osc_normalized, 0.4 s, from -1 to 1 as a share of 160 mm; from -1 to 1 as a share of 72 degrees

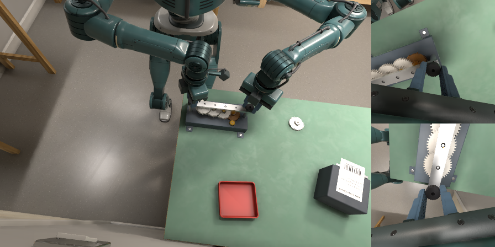R 437 32 109, 0 0 -100, 94 35 0, 27. L 451 230 110, 1 0 -100, 60 80 0, 27. Base. Camera 815 -4 735, -42 3 -91, -4 100 5

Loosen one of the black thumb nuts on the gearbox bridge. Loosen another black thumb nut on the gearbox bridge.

[-0.002, -0.001, 0.000, 0.001, 0.002, 0.377, 0.60, 0.000, 0.000, 0.000, -0.003, 0.000, 0.394, 0.59, 0.000, 0.000, 0.000]
